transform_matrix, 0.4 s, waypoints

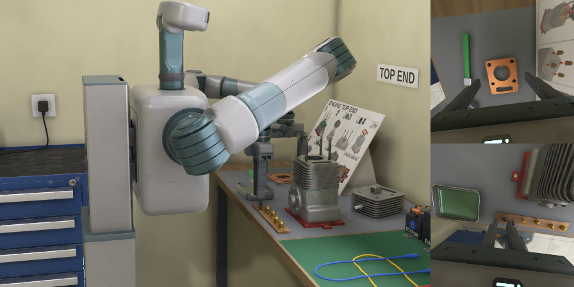R 353 199 910, 0 0 -100, -2 -100 0, 24. L 539 484 906, 0 0 -100, 100 3 0, 128. Base. Camera -190 -1444 1428, 23 95 -21, 97 -24 0
right matrix: 1.000 -0.015 -0.001 0.353 -0.015 -1.000 0.004 0.199 -0.001 -0.004 -1.000 0.910; gripper: 0.024
left matrix: -0.026 1.000 -0.002 0.539 1.000 0.026 -0.002 0.484 -0.002 -0.002 -1.000 0.906; gripper: 0.128
base: 0.000 0.000 0.000

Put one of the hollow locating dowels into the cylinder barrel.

right matrix: 1.000 0.000 -0.002 0.353 0.000 -1.000 -0.001 0.200 -0.002 0.001 -1.000 0.910
left matrix: -0.018 1.000 0.002 0.541 1.000 0.018 0.003 0.481 0.003 0.002 -1.000 0.907
base: 0.001 0.000 -0.001
